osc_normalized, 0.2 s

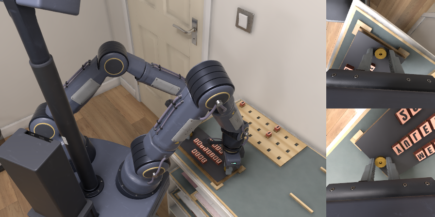R 249 -417 55, 0 0 -100, 91 42 0, 24. L 361 -222 56, 0 0 -100, 100 -3 0, 34. Base. Camera -423 -508 984, 65 33 -68, 41 -91 -5

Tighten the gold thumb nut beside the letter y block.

[0.000, 0.000, 0.000, 0.000, 0.000, 0.000, 1.00, 0.000, 0.000, 0.000, 0.000, 0.000, 0.000, 1.00, 0.000, 0.000, 0.000]
